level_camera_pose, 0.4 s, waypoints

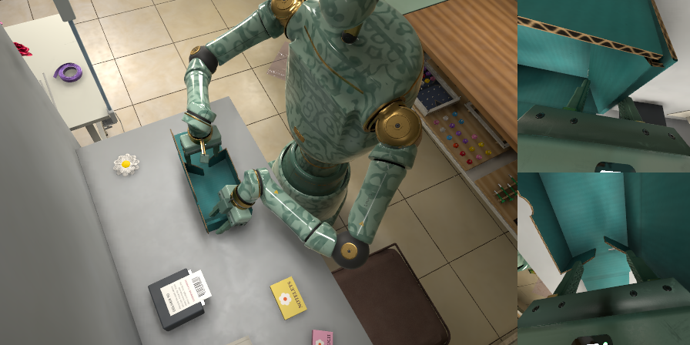R -98 1038 590, -1 100 -1, -91 -2 -42, 78. L -43 1075 390, -53 81 -25, 40 -2 -92, 49. Base. Camera 1117, 7 88 46, 100 -8 0
R475760397499600499409498458078 L489769348447581475540498408049 B500500500

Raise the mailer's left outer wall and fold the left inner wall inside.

R476760398500600500410500457043 L489769347448582476539498408000
